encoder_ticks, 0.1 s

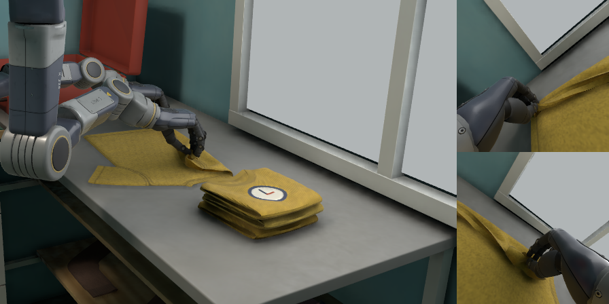R joints -72 0 28 89 -54 -52 66, 472 -4 37, 42 -1 -91, 91 -3 42, 0, tips 16 41 123, 22 56 126, 4 56 125, -13 51 122, -28 53 109. L joints 8 -6 4 92 27 -28 -31, 516 244 27, 42 -1 -91, -91 3 -42, 0, tips 16 -49 121, 21 -57 126, 3 -52 124, -12 -48 122, -28 -50 109. Torso joints 600. Base. Camera -205 -1252 527, 50 80 -33, 86 -51 5
1227,2048,2363,3066,1435,1457,2803,0,16,41,123,22,56,126,4,56,125,-13,51,122,-28,53,109,2142,1984,2093,3100,2358,1728,1698,0,16,-49,121,21,-57,126,3,-52,124,-12,-48,122,-28,-50,109,600,0,0,2048

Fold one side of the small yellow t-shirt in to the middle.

1232,2053,2367,3053,1430,1469,2806,0,16,47,120,21,50,123,4,55,124,-13,51,122,-27,53,109,2141,1986,2093,3095,2360,1731,1696,0,21,-79,101,19,-31,113,5,-42,119,-12,-48,122,-27,-51,109,600,0,0,2048
